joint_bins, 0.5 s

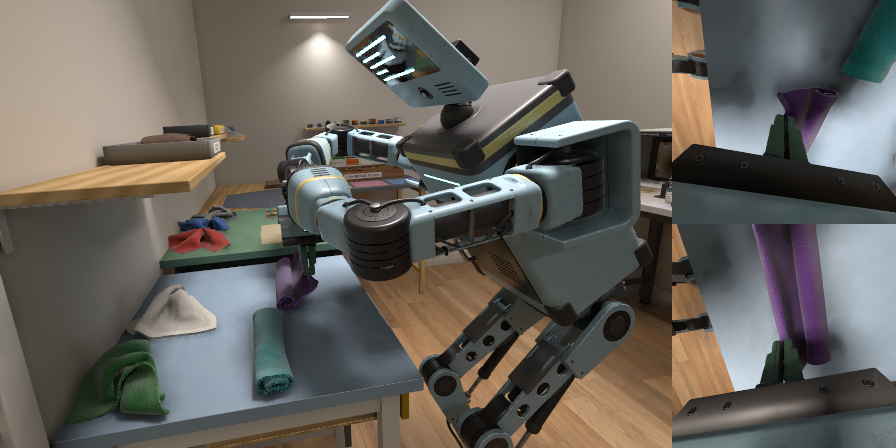R joints 142 51 -114 114 -76 66 -32, 480 -204 836, 0 22 -98, 100 -1 0, 4. L joints 113 9 -78 92 81 -94 -8, 482 -46 837, 0 -11 -99, 100 -1 0, 3. Torso joints 311. Base. Camera 571 801 1162, -18 -95 -25, -98 20 -5

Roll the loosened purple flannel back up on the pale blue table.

156 133 137 135 153 150 131 12 149 126 143 133 150 110 139 0 128 128 128 128
